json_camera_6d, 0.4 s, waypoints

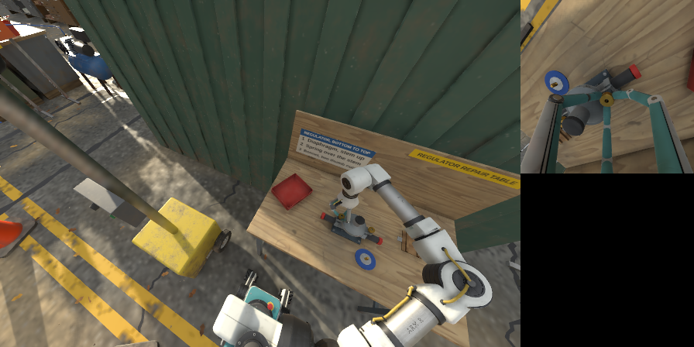R 402 210 857, 18 64 75, 5 -76 64, 22, tips 0 -18 198, 15 9 197, -14 8 199. Base. Camera 944, 0 -58 -82
{"arm": {"position": [0.402, 0.210, 0.857], "rotation": [-0.982, 0.083, 0.172, 0.048, -0.764, 0.644], "gripper": 0.022, "thumb": [0.000, -0.018, 0.198], "index": [0.015, 0.009, 0.197], "middle": [-0.014, 0.008, 0.199]}, "base": [0.000, 0.000, 0.000]}

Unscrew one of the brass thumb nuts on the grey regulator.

{"arm": {"position": [0.402, 0.211, 0.857], "rotation": [-0.941, -0.067, 0.333, 0.265, -0.758, 0.597], "gripper": 0.025, "thumb": [0.000, -0.020, 0.198], "index": [0.016, 0.009, 0.197], "middle": [-0.016, 0.008, 0.199]}, "base": [0.000, 0.000, 0.000]}
